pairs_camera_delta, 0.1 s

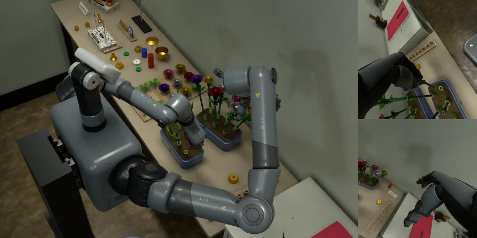R 232 -29 1307, -1 65 76, 83 -42 37, 96, tips 17 -13 122, 29 106 124, 6 107 125, -18 107 121. L 53 91 1684, -3 30 95, -69 -69 20, 0, tips 17 -39 123, 24 -50 124, 6 -54 125, -13 -42 56. Base. Camera 2333, 1 -65 -76

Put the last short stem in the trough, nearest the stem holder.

R: position x=+0 y=+0 z=+0 | L: position x=-17 y=+9 z=+7 rotation rx=+0.0 ry=+0.6 rz=-0.1 thumb thumb_x=+0 thumb_y=-6 thumb_z=-2 index index_x=+0 index_y=+2 index_z=-1 middle middle_x=+0 middle_y=+5 middle_z=-2 ring ring_x=+0 ring_y=+0 ring_z=+1 | base forward=+0 left=+0 turn_left=+0.0
